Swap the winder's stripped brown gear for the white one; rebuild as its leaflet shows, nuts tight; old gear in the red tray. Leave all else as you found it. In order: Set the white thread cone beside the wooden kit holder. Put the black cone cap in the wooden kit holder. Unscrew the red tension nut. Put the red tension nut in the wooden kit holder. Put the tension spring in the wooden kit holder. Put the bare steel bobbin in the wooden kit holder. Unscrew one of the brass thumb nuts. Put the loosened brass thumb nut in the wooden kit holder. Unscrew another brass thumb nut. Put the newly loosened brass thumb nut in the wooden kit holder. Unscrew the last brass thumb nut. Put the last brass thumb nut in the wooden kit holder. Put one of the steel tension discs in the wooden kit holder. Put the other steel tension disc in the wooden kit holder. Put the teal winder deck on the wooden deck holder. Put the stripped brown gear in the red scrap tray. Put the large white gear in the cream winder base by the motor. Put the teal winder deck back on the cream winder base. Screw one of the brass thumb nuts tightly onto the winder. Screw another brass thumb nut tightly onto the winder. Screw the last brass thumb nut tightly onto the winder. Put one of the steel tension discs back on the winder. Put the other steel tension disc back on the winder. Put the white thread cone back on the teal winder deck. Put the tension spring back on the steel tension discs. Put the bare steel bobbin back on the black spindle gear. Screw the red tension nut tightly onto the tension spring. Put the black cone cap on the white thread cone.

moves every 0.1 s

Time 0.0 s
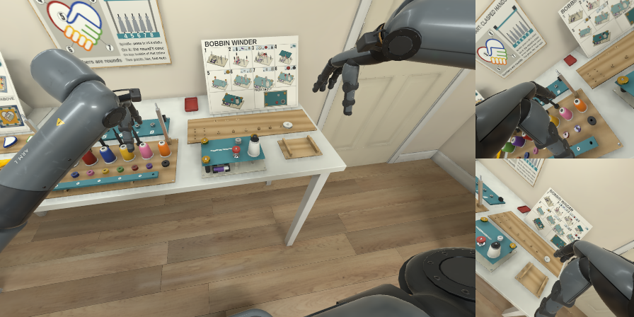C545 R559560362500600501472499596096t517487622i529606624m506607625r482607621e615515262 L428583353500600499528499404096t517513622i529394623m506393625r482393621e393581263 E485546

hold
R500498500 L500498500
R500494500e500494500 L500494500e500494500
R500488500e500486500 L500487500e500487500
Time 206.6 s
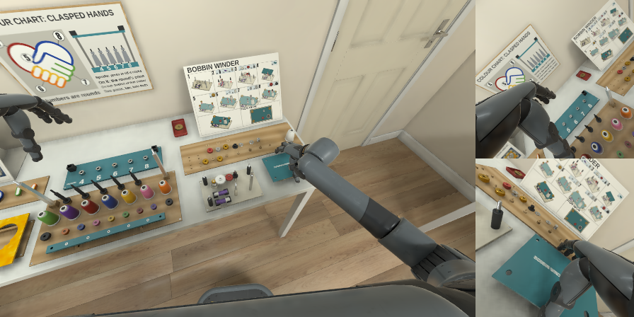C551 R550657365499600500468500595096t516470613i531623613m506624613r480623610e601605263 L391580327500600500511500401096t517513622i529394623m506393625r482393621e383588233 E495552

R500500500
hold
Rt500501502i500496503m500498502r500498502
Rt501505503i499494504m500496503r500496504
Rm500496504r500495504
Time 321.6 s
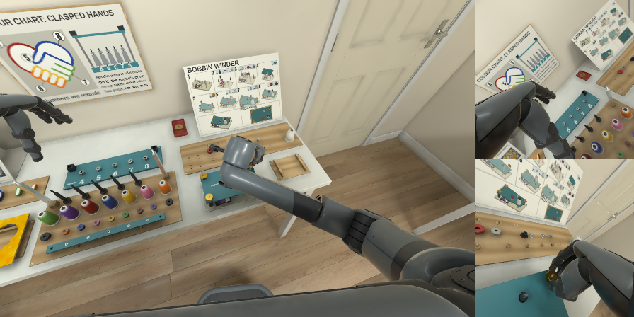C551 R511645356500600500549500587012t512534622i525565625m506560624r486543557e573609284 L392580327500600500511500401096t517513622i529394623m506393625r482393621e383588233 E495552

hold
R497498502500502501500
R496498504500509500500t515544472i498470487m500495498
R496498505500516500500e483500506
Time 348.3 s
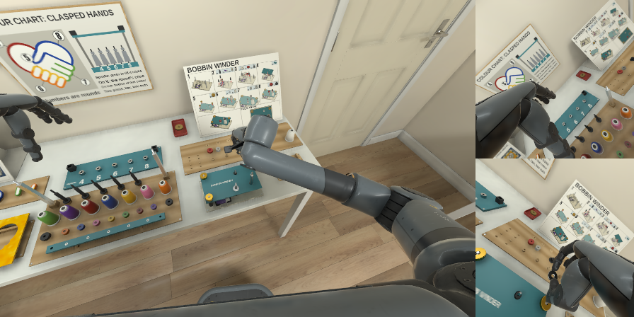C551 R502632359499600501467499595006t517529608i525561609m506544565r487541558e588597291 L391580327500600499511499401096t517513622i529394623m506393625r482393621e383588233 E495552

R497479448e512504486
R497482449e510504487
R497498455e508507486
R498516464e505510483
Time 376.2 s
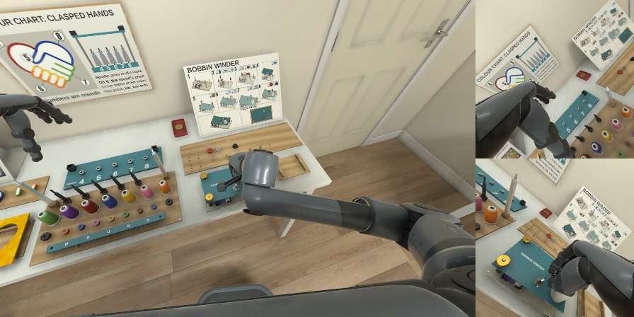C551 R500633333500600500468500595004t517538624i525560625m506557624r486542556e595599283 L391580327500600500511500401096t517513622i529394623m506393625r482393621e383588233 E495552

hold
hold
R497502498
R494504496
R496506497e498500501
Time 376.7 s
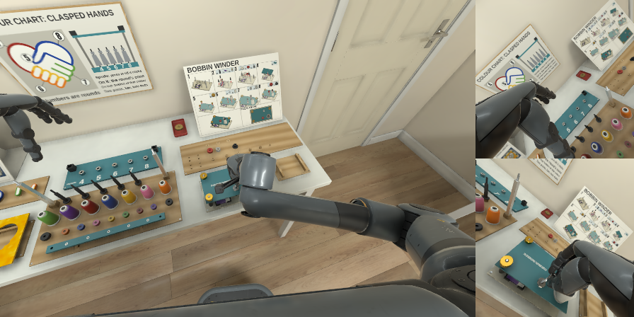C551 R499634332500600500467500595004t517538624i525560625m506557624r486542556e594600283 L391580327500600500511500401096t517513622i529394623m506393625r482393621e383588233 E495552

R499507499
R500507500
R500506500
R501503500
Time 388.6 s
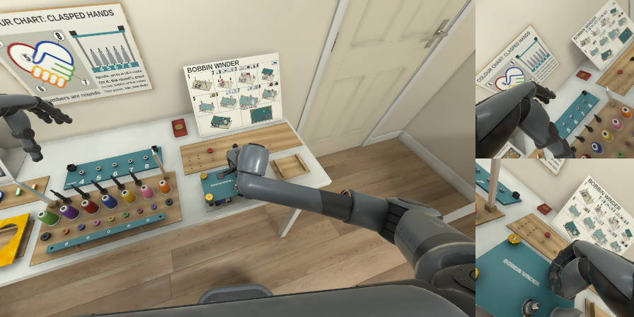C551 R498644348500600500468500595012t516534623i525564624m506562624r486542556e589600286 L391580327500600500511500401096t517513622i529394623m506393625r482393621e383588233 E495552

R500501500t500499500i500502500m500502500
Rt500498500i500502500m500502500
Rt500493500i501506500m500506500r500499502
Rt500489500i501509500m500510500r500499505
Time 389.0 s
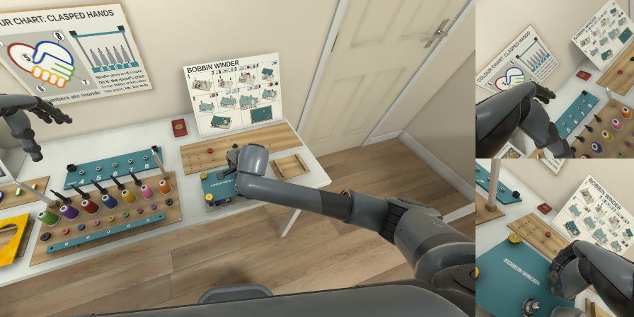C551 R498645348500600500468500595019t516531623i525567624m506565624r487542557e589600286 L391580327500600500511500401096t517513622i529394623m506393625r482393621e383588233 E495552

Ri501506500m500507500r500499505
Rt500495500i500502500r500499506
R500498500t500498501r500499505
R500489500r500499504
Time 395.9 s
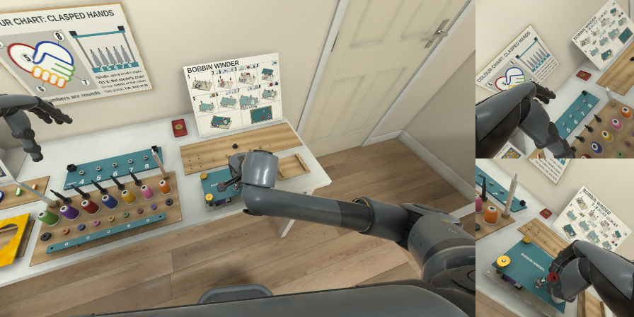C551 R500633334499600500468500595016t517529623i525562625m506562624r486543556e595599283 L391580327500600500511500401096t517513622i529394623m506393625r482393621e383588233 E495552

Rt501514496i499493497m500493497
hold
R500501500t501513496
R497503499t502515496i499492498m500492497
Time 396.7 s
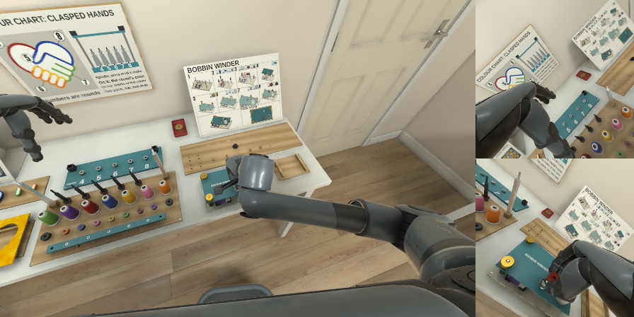C551 R498636333499600500468500595016t517529623i525562624m506562624r486543556e593601283 L392580327500600500511500401096t517513622i529394623m506393625r482393621e383588233 E495552

R501506500t502518494
R500504500
hold
hold
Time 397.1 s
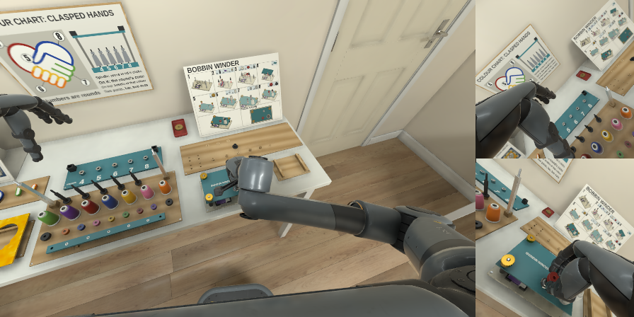C551 R498638333499600500468500595016t517530623i525562624m506562624r486543556e593601282 L391580327500600500511500401096t517513622i529394623m506393625r482393621e383588233 E495552

hold
R501503499
R501506499
hold
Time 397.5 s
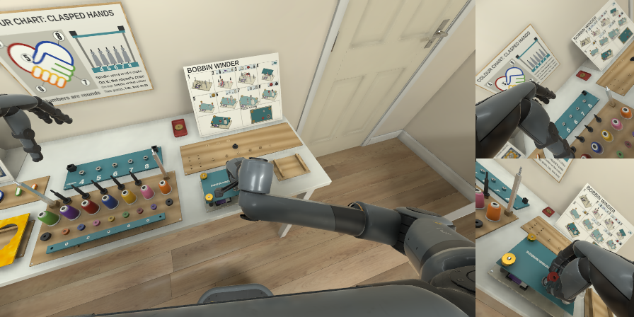C551 R498639333499600500468499595016t517530623i525562624m506562624r486543556e593601282 L391580327500600500511500401096t517513622i529394623m506393625r482393621e383588233 E495552

R500502500
hold
hold
R500500501t501509498i500495499m500495499
R500500502t500499500i500499500m500499500
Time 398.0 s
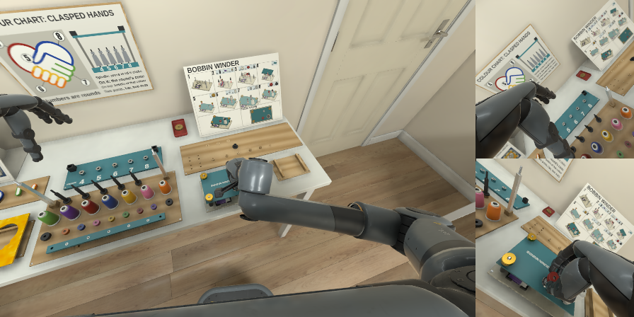C551 R498639333499600500468499595016t517529623i525562624m506562624r486543556e593601282 L391580327500600500511500401096t517513622i529394623m506393625r482393621e383588233 E495552

R499501506i500501500m500501500
R497502509t500499500i500502500m500502500
R492501509t500501499i500503500m500503500
R487501508t500503499i500504500m500504500
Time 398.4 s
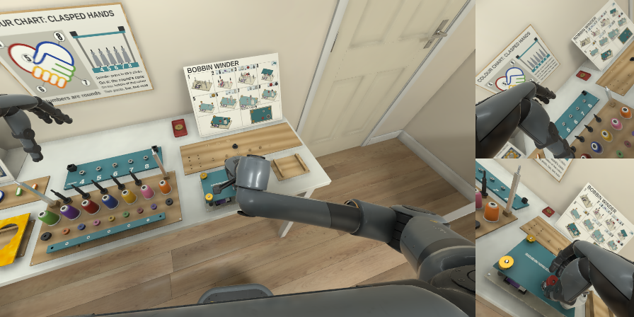C551 R496640336499600500468500595028t515520624i525564624m506564624r486543556e590602284 L391580327500600500511500401096t517513622i529394623m506393625r482393621e383588233 E495552

R487501512t501502499i501507500m500507500r500499504
R492501517t502504499i501507500r500499505
R502500518t500506499m500505500r500500506
R512499515t498506499r500499505
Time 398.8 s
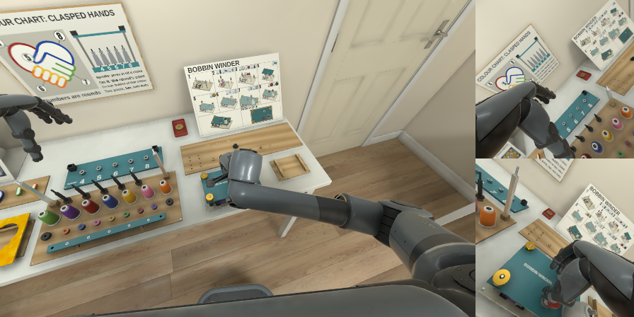C551 R493640340499600500468500595035t521520623i526571624m506571624r487542561e587602286 L392581327500600500511500401096t517513622i529394623m506393625r482393621e384588233 E495552

R518500508t496504499r500499505
R522500501t493500500e517493495 L503499500
R518502491t493495501r500499502 L503499500
R509502484t495490502
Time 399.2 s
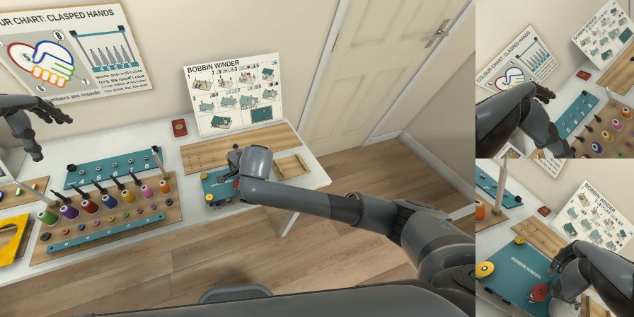C551 R500639342499600500468499595025t516530621i526572624m506572624r487541566e592599284 L392580327500600499511499401096t517513622i529394623m506393625r482393621e383588233 E495552

R497501482t498489502
R488500485t500491501 L498500499
R482500492t502494501
R482499501t504498501
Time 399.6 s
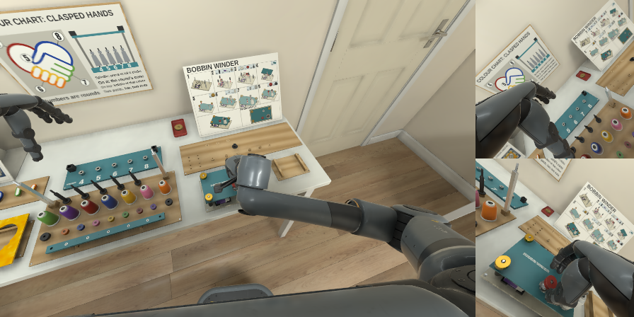C551 R496640336499600500468500595040t512516623i526572624m506572624r487540566e591602283 L392580328500600500511500401096t517513622i529394623m506393625r482393621e383588233 E495552

R487499509t504502501
R493500515t504505500 L500500500
R501500517t503509500
R510500516t500512499
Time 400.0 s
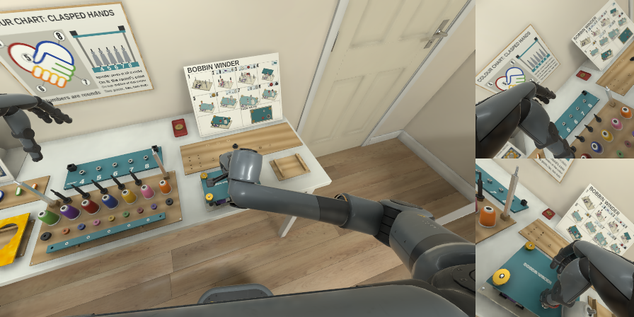C551 R493639340499600500468500595043t521512625i526572624m506572624r487540566e587602287 L392580327500600500511500401096t517513622i529394623m506393625r482393621e383588233 E495552

R518500510t497512499
R523501503t494509499e518492495
R521501493t492501500 L504499501
R512502484t492494500
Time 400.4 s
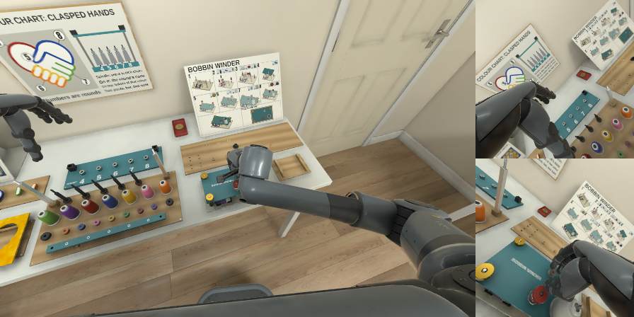C551 R499639342499600500468499595023t519533622i526572624m506572624r487540566e592599284 L392580327500600499511499401096t517513622i529394623m506393625r482393621e383588233 E495552

R499502481t494489501
R488501483t496487501
R481500491t500489501 L497500499
R479499500t504494501
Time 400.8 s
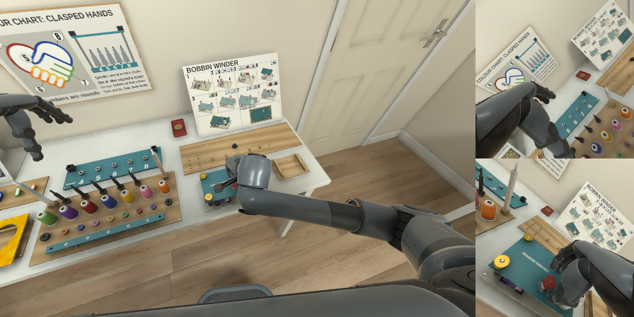C551 R497640336499600500468500595039t509517623i526572624m506572624r487540566e591601284 L392580328500600500511500401096t517513622i529394623m506393625r482393621e383588233 E495552

R483500509t507500501 L498501500
R491500516t506505501 L499501500
R502499518500500500500t504509500
R512499516t501511500 L501500501
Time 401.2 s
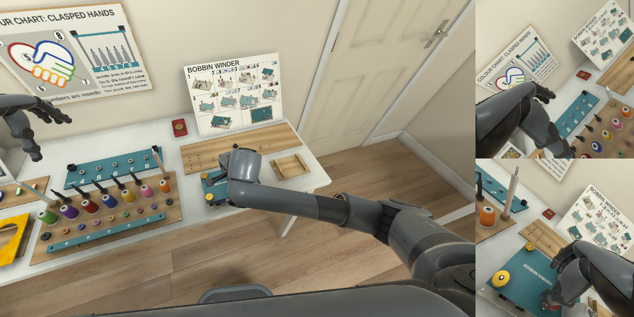C551 R492639341499600500468500595042t520514624i526572624m506572624r487540566e587602287 L391580327500600500511500401096t517513622i529394623m506393625r482393621e383588233 E495552

R519500510t498510499
R524501502t494507499 L503499501
R520501491t492500500
R511502483t493494501e512498491
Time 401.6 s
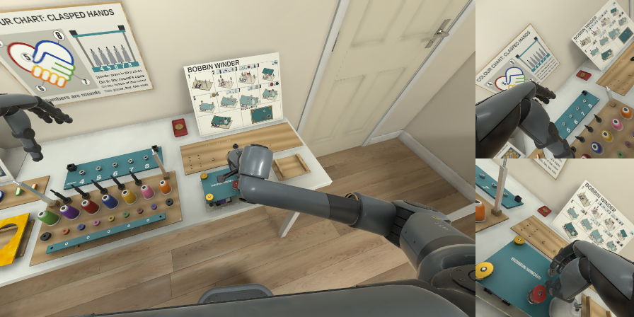C551 R500639342499600500468500595025t518531622i526572624m506572624r487540566e592600284 L392580327500600499511499401096t517513622i529394623m506393625r482393621e383588233 E495552

R498501481t496491501e504501495 L500499499
R488500484t499490501e494504499
R481500491t502492501e487506505 L498501499
R479499500t505497501e483505509 L498501499
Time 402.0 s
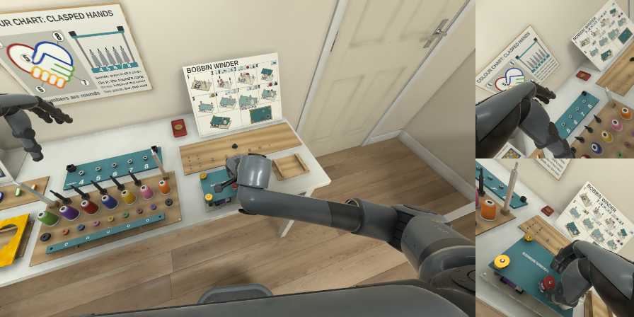C551 R497640336500600500468500595039t511516623i526572624m506572624r487540566e591601284 L392580327500600500511500401096t517513622i529394623m506393625r482393621e383588233 E495552

R484499510t506502500
R491500516t505506500
R502500518t503508499
R512500517t500510499 L501500501
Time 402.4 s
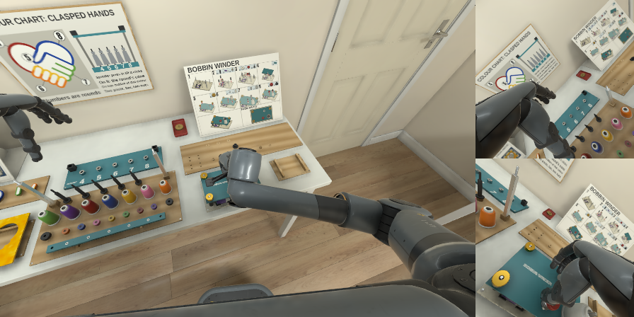C551 R493639341499600500468500595039t521516624i526572624m506572624r487540566e587602287 L392580327500600500511500401096t517513622i529394623m506393625r482393621e383588233 E495552

R519500509t497507499
R523500502t494506500 L502499501
R520500492t492500500 L503499501
R512502483t492495501
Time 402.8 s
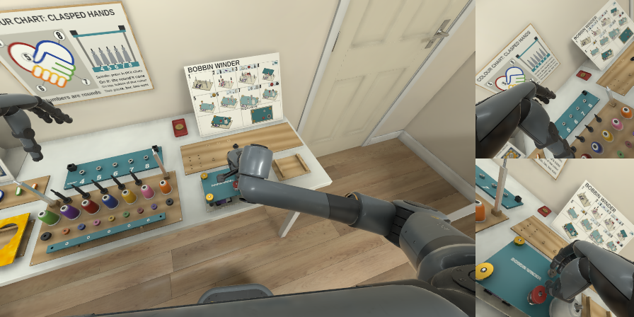C551 R499639342499600500468500595024t519531622i526572624m506572624r487540566e592600284 L392580328500600499511499401096t517513622i529394623m506393625r482393621e383588233 E495552

R500502481t495490502 L501499499
R489500482t497489502
R490500483t501491501 L497500498
R497500485t504495500e502500497
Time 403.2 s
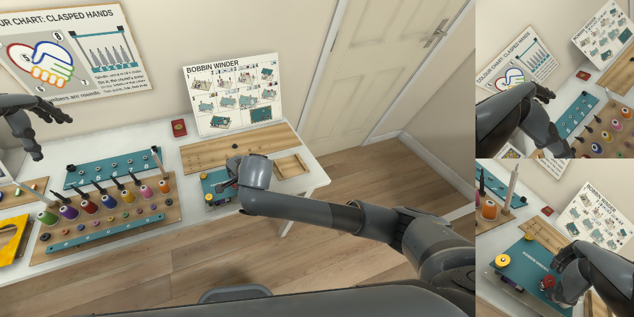C551 R498639335499600500467500595036t512519624i526572624m506572624r487540566e592602282 L392580327500600500511500401096t517513622i529394623m506393625r482393621e383588233 E495552

R502501491t504500500
R502500497t503503500
hold
hold
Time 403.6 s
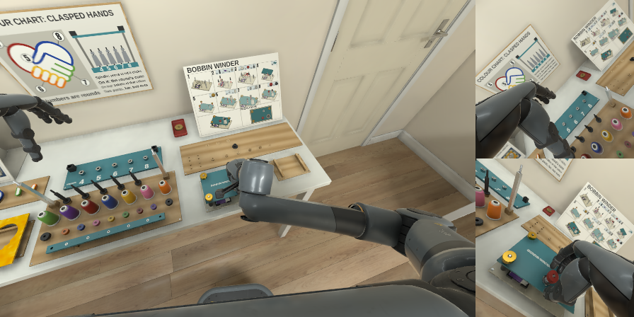C551 R498640333499600500468500595035t516520624i526572624m506572624r487540566e593601281 L391580327500600500511500401096t517513622i529394623m506393625r482393621e383588233 E495552

hold
R500499500500492500500t500506500i500496501m500496501 L500500500
R501499500500482500500
R502500500500469500500t500505500i500495500m500495500
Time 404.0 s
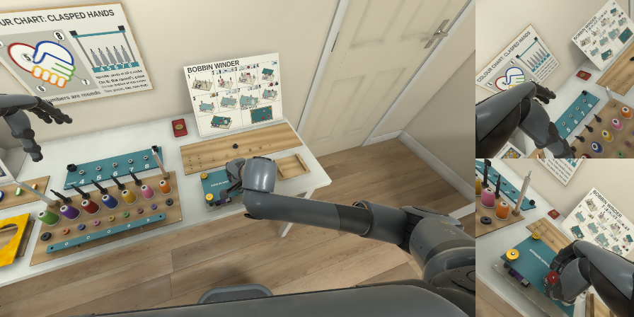C551 R499640333500600500455500590028t517525624i526569625m506569625r487540566e596599282 L392580327500600500511500401096t517513622i529394623m506393625r482393621e383588233 E495552

R502501500500460500500t500505500i499493500m500494500
R501499501500472501500t500504500i499493500m500494500
Rt500505500i500499500m500495500
Rt500502500i500500499m500499500
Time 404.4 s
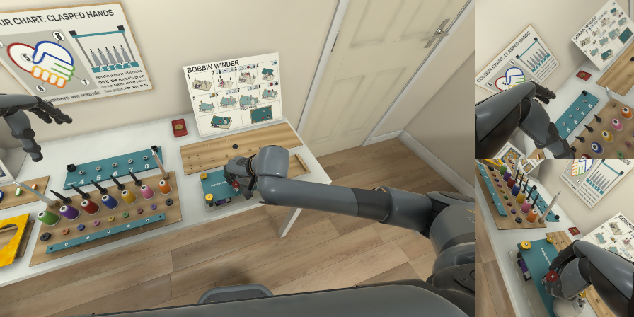C551 R499639333499600501425499566019t517529624i525566626m506564625r487540566e602590284 L391580327500600500511500401096t517513622i529394623m506393625r482393621e383588233 E495552

R501500499500500500500t502519494i499486496m500491496r500500499
Rt504533486i498478493m500484492r500500497
R500500499500502500500t505535483i498476491m500482490
R499500499500513500500t506538480i498474489m500481490r500500497
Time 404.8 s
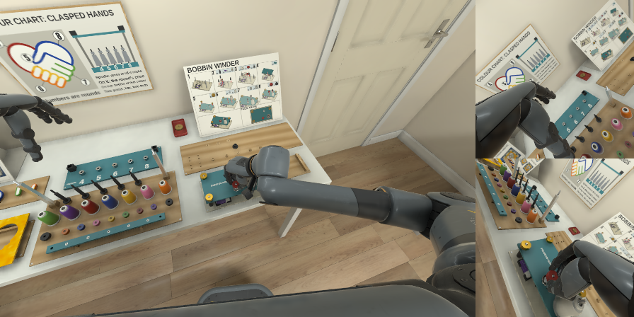C551 R499640333500600501426499567014t516532623i525565625m506562624r487540564e602590284 L391580327500600500511500401096t517513622i529394623m506393625r482393621e383588233 E495552

R499500499500525500500t506533484i498477491m500484492r500500497e487519494
R499499498500531500500t508537481i498475490m500483492
R499499499500530500500t511541477i498473489m500480490r500500497
R499499499500519500500t512545473i498471487m500477488
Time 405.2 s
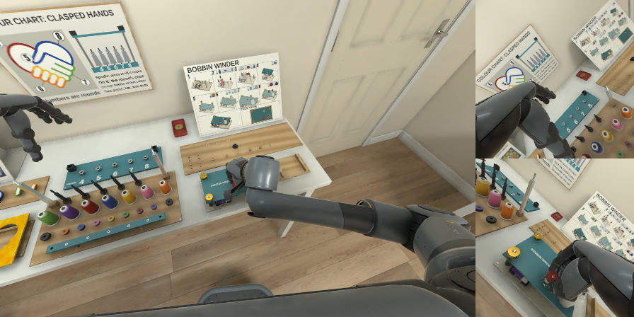C551 R499640333499600500454499589014t512533623i525564625m506562624r487540561e596600281 L391580327500600500511500401096t517513622i529394623m506393625r482393621e383588233 E495552

Rr500501497
R500499499500502499500t514545473
Rm500477487r500501498
hold
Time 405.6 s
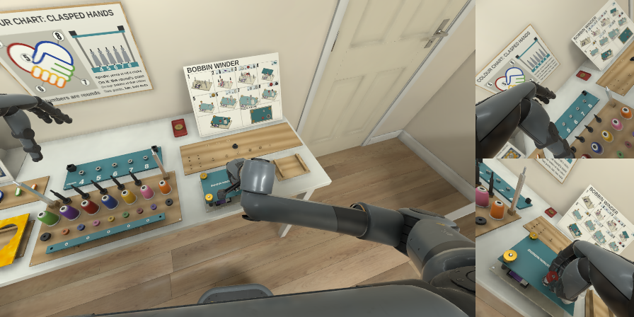C551 R499640333500600500464500593013t511533622i525563625m506562624r487541558e594601281 L391580327500600499511500401096t517513622i529394623m506393625r482393621e383588233 E495552

R500499499500503500500t516545472r500501499
R500499499500517500500
R499499499500529500500
R499499499500522500500e480512501
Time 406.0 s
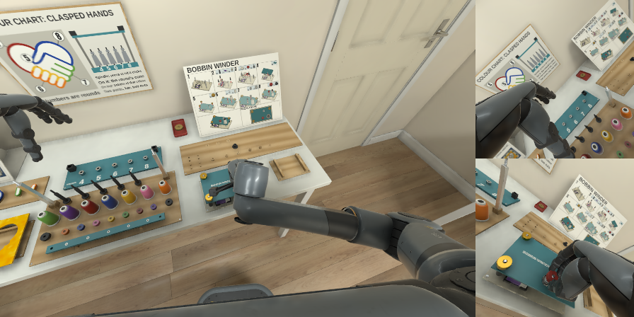C551 R499640333499600500486500599013t513533623i525564625m506561624r487542557e588606280 L391580327500600499511500401096t517513622i529394623m506393625r482393621e383588233 E495552

hold
hold
hold
R499499500500517500500
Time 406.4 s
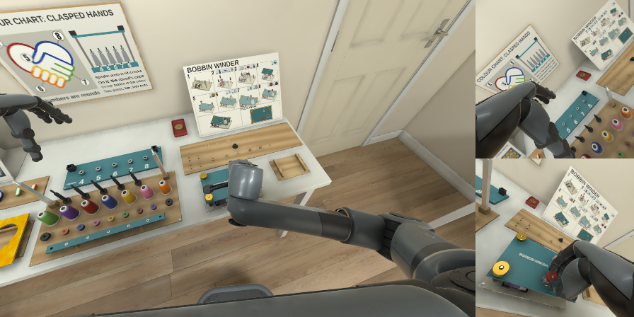C551 R498640333499600501492499600013t512533623i525564625m506561624r487542557e587606280 L391580327500600499511500401096t517513622i529394623m506393625r482393621e383588233 E495552

R499499500500531500500t516545472i498471487m500478488r500501500
R499499500500523499500
R499499500500509499500
hold
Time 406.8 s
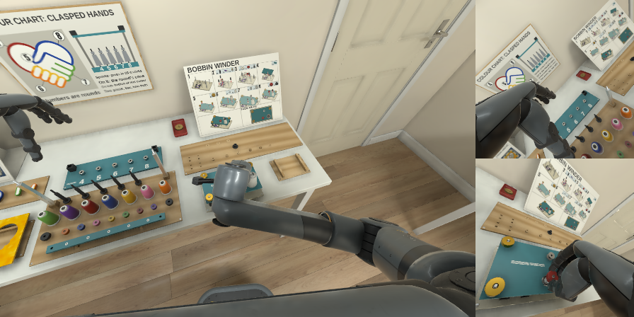C551 R499640333500600501522500598014t515532623i525563625m506562624r486543557e578611279 L392580327500600500511500401096t517513622i529394623m506393625r482393621e383588233 E495552

hold
R500499500500511500500
R499499500500519500500
R499499500500514500500
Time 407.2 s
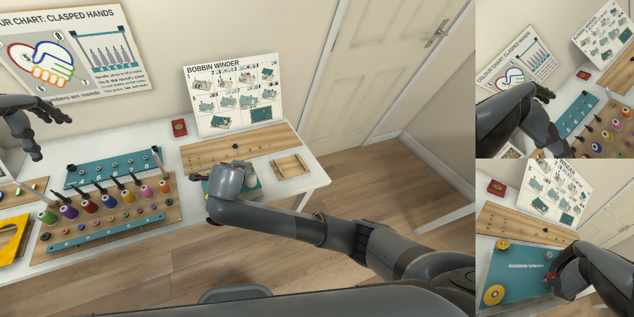C551 R498640333500600500535500594014t517532623i525563625m506562624r486543557e573612279 L391580327500600500511500401096t517513622i529394623m506393625r482393621e383588233 E495552

hold
hold
Rt510537482i498478491m500482491
Rt504514496i499492498m500493498
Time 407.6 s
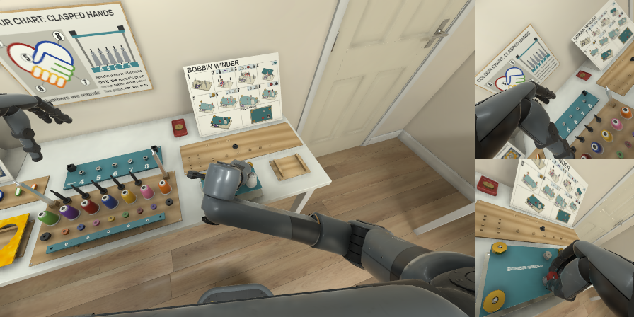C551 R498640333500600500538500592014t516532623i525563625m506563624r486543557e572613279 L391580327500600500511500401096t517513622i529394623m506393625r482393621e383588233 E495552

Rt500499500i500501500m500501500
Rt500499500i500501500
Rt500499499i500502499m500501499
Rt501499500i500502500m500501500
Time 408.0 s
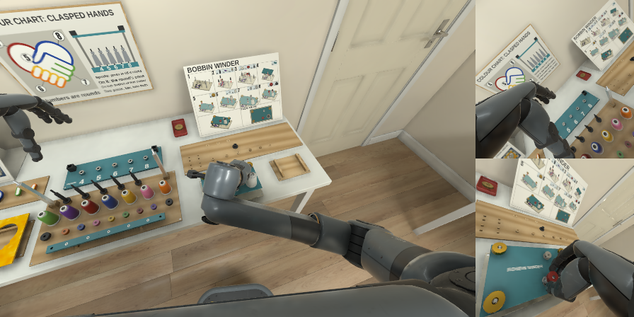C551 R498640333500600500539500592020t516529623i525566625m506565625r486543557e571613279 L391580327500600500511500401096t517513622i529394623m506393625r482393621e383588233 E495552

Rt501494500i500505500m500505500r500499501
Rt501494500i501505500m500506500r500499505
Rt500496500i500502500m500504500r500497507
Rt500499500m500499500r500498507
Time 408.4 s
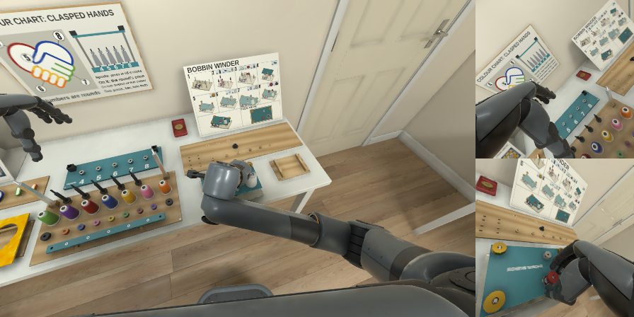C551 R498639333500600500539500592030t516524623i526570625m506571625r487541562e571613279 L391580327500600500511500401096t517513622i529394623m506393625r482393621e383588233 E495552

R501500500500497500500t500501500m500498500r500499505e505497503
R501500500500483500500i500499500e521491504
R501501500499467500500
R502501499499460500500r500500501
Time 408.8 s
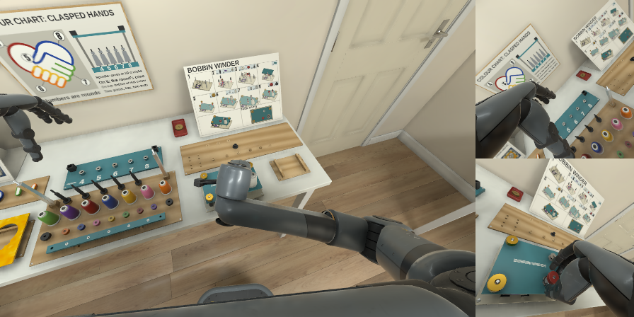C551 R498640333500600500507500600028t517525623i525569625m506569625r487540566e580610280 L392580327500600500511500401096t517513622i529394623m506393625r482393621e383588233 E495552

R502500499500459500500e543476502
R501500499500459501500
R501500500500458501500
R501499501500458501500
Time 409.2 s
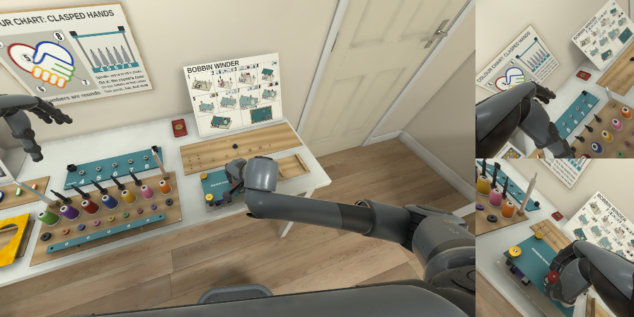C551 R499640333501600501446500584028t517525623i525569625m506569625r487540567e596599282 L391580327500600500511500401096t517513622i529394623m506393625r482393621e383588233 E495552

R502499501499462501500
R501499501499477501500
R501499501500492501500
hold
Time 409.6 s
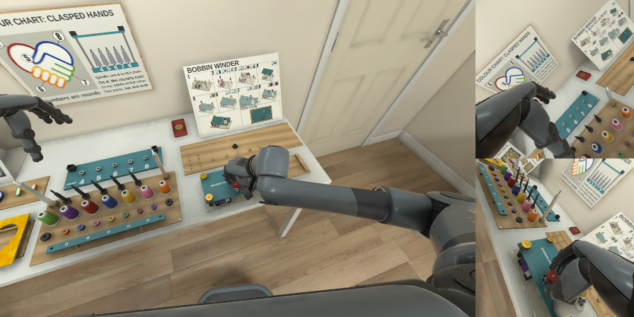C551 R499640333500600500425500566028t517525623i525569625m506569625r487540567e602590285 L391580327500600500511500401096t517513622i529394623m506393625r482393621e383588233 E495552

hold
Rt500502501i500496500m500497500
R500500500t500504501i499494500m500495500
Rt500505500i499493500m500495500
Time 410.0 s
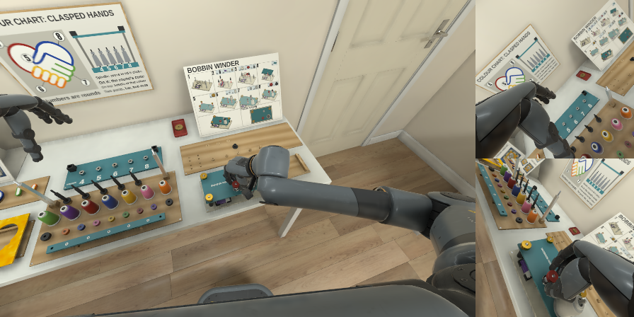C551 R499640333499600500425499566022t517527624i525566625m506565625r487540567e602590284 L391580327500600500511500401096t517513622i529394623m506393625r482393621e383588233 E495552

Rt500506500i500499500m500495500
Rt500506500i500500499m500499500
Rt501508498i499491498m500496499
Rt503526490i498481494m500487494r500500498
Rt505535482i498475491m500481490r500500497
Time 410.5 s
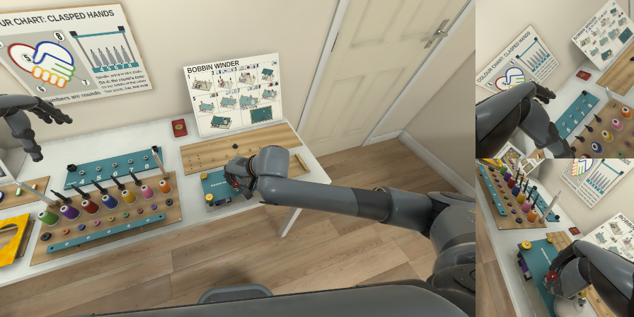C551 R499640333499600500425499566016t517531624i525565625m506563625r487540566e602590285 L391580327500600500511500401096t517513622i529394623m506393625r482393621e383588233 E495552

R500500500500502500500t505539479i498474489m500480489
R500500499500513500500t505538480m500481490r500500497
R500500499500525500500t505534484i498477491m500484492r500500497e488519494
R500500499500531499500r500500497
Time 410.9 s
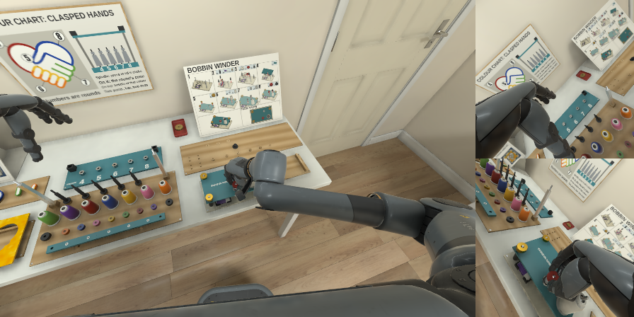C551 R499640333499600500439499579014t514532623i525563625m506563624r487540562e600594283 L392580327500600500511500401096t517513622i529394623m506393625r482393621e383588233 E495552

R500500500500530499500t509538480i498476490m500480490r500500497
R501499500500519500500t512542477i498475489m500477488r500500497
Rt515546473i498474488m500474487
Rt517545473i498474488m500474486r500501498
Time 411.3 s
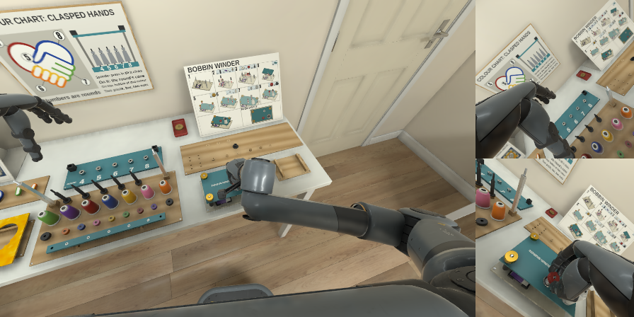C551 R498640332499600500464500593013t509533622i525561625m506564624r487540559e595601281 L392580327500600499511499401096t517513622i529394623m506393625r482393621e383588233 E495552

R503499500500501499500 L502499500
Rt518545473r500501499
hold
R503499500500503499500t518545472r500501499
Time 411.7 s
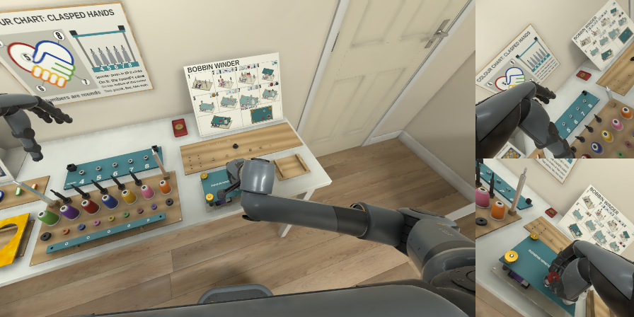C551 R499640332499600500464500593013t509533622i525562625m506563624r487541557e594601281 L392580327500600499511500401096t517513622i529394623m506393625r482393621e383588233 E495552

R502499500500517499500
R501499500500529500500
R502499500500522500500t519545472i498473487r500501500 L500500499
R501499499500509499500
